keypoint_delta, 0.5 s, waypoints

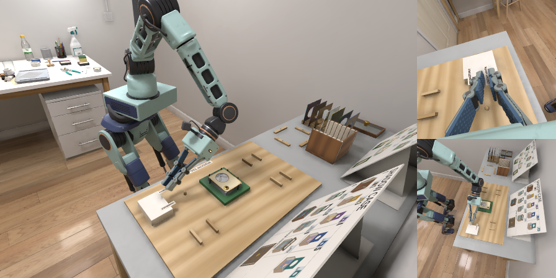R -94 506 533, -58 65 -49, -64 0 77, 12. Base. Camera 1379, 3 54 84, 100 -5 0

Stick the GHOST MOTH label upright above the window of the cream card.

R662488548498503504504503497 B500500500
